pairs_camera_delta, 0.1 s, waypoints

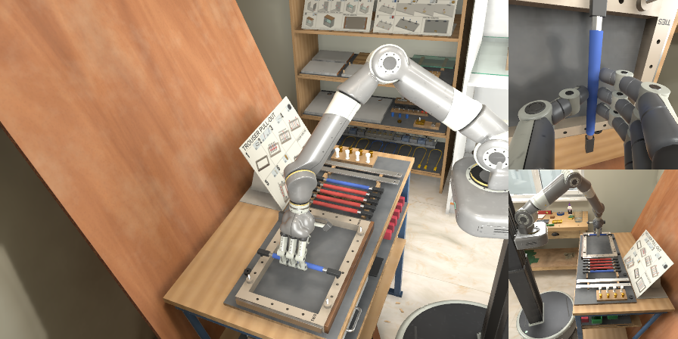R 135 280 1488, 1 93 38, -48 34 -81, 11, tips 0 -19 175, 30 16 178, 0 16 178, -30 15 178. Base. Camera 2060, -12 -81 -58

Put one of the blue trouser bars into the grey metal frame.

position x=+1 y=+10 z=+5 rotation rx=-0.1 ry=-0.2 rz=+0.3 grip=-11 thumb thumb_x=+0 thumb_y=+11 thumb_z=-4 index index_x=+0 index_y=-6 index_z=-2 middle middle_x=+0 middle_y=-6 middle_z=-2 ring ring_x=+0 ring_y=-5 ring_z=-2 | base forward=+0 left=+0 turn_left=+0.0
